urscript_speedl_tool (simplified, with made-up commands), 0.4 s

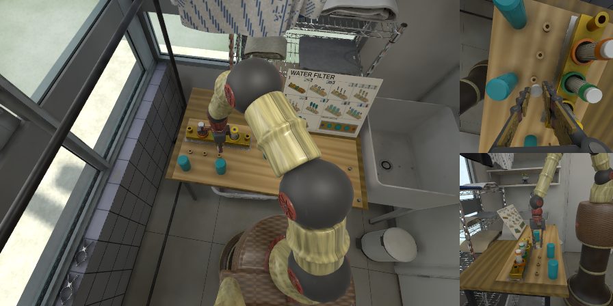R -45 959 506, 0 100 0, -13 0 99, 27. Base. Camera 1070, 0 90 44, 100 0 0

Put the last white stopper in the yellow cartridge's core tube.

speedl(in_tool([-0.121, 0.102, -0.147, -0.01, 0.00, 0.00]), a=5)
rq_move(252)
set_base([0.000, 0.000, 0.000])
